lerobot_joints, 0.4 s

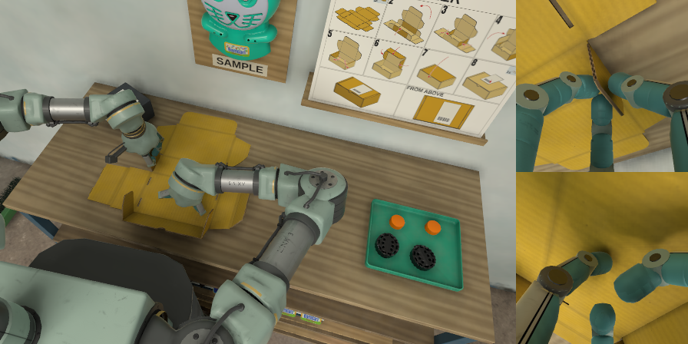R joints 79 27 -100 119 -149 81 83, 454 -20 18, 30 26 -92, -95 16 -27, 10, tips 0 1 146, 16 10 108, -16 10 108. L joints 85 27 -94 99 -135 98 132, 535 102 57, 18 0 -98, 2 100 0, 8, tips 0 15 145, 9 -5 144, -9 -6 144. Torso joints 345. Base. Camera 13 -274 884, 54 7 -84, 19 -98 4
{"right_j1.pos": 79.3, "right_j2.pos": 27.2, "right_j3.pos": -99.8, "right_j4.pos": 119.2, "right_j5.pos": -148.9, "right_j6.pos": 81.4, "right_j7.pos": 83.1, "right_grip.pos": 7, "right_thumb_x.pos": 0.0, "right_thumb_y.pos": 0.9, "right_thumb_z.pos": 146.1, "right_index_x.pos": 16.0, "right_index_y.pos": 9.6, "right_index_z.pos": 107.8, "right_middle_x.pos": -16.0, "right_middle_y.pos": 9.7, "right_middle_z.pos": 108.5, "left_j1.pos": 85.1, "left_j2.pos": 27.2, "left_j3.pos": -93.9, "left_j4.pos": 98.7, "left_j5.pos": -134.8, "left_j6.pos": 97.6, "left_j7.pos": 132.3, "left_grip.pos": 6, "left_thumb_x.pos": 0.0, "left_thumb_y.pos": 14.6, "left_thumb_z.pos": 145.1, "left_index_x.pos": 8.9, "left_index_y.pos": -5.3, "left_index_z.pos": 144.1, "left_middle_x.pos": -9.3, "left_middle_y.pos": -5.6, "left_middle_z.pos": 144.2, "t1.pos": 345.2, "forward.pos": 0.0, "left.pos": 0.0, "turn_left.pos": 0.0}

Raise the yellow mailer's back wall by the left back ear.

{"right_j1.pos": 77.5, "right_j2.pos": 26.8, "right_j3.pos": -100.7, "right_j4.pos": 117.6, "right_j5.pos": -148.8, "right_j6.pos": 80.7, "right_j7.pos": 82.9, "right_grip.pos": 10, "right_thumb_x.pos": 0.0, "right_thumb_y.pos": -7.3, "right_thumb_z.pos": 151.1, "right_index_x.pos": 16.3, "right_index_y.pos": 9.8, "right_index_z.pos": 108.4, "right_middle_x.pos": -16.6, "right_middle_y.pos": 9.3, "right_middle_z.pos": 109.1, "left_j1.pos": 85.1, "left_j2.pos": 27.1, "left_j3.pos": -93.8, "left_j4.pos": 98.4, "left_j5.pos": -134.6, "left_j6.pos": 97.6, "left_j7.pos": 132.0, "left_grip.pos": 10, "left_thumb_x.pos": 0.0, "left_thumb_y.pos": 18.5, "left_thumb_z.pos": 147.1, "left_index_x.pos": 7.8, "left_index_y.pos": -4.9, "left_index_z.pos": 146.5, "left_middle_x.pos": -14.9, "left_middle_y.pos": -8.5, "left_middle_z.pos": 146.7, "t1.pos": 344.6, "forward.pos": 0.0, "left.pos": 0.0, "turn_left.pos": 0.0}
